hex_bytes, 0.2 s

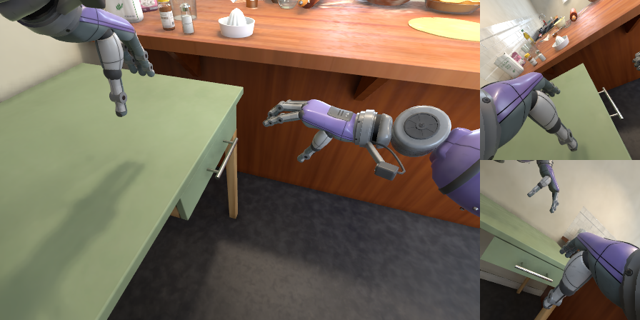R 101 307 360, -52 79 31, -68 -61 41, 96, tips 14 -9 124, 21 102 125, 4 102 125, -13 103 122. L -178 176 343, 1 99 10, -8 10 -99, 96, tips 15 11 123, 21 -102 125, 3 -105 125, -13 -106 122. Base. Head 6 46. Camera 1149, 0 72 70, 100 0 0

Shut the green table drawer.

7EE7D87898357E581F01780C7F07FA80180A7F87FF80B80180C80C80181580F7E27FF80281E0008038117F780080080080C7F78017FF7F37FF800800800800800
